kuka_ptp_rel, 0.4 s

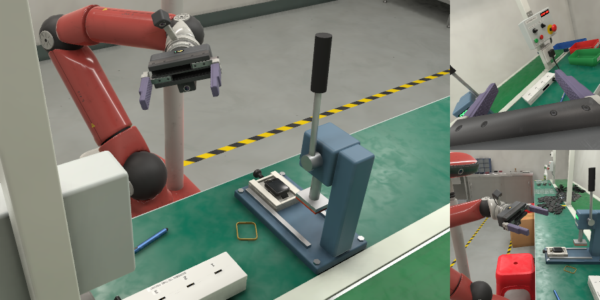R joints -18 -48 11 130 -73 61 -86, 302 -36 231, 84 -54 -7, -54 -80 -25, 110. Torso joints 195. Camera 961 -412 646, -67 48 -57, 56 83 4

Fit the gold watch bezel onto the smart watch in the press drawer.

PTP_REL {A1 -0.90, A2 1.12, A3 -0.63, A4 -1.31, A5 2.32, A6 0.65, A7 -2.24}
GRIP(76.0)
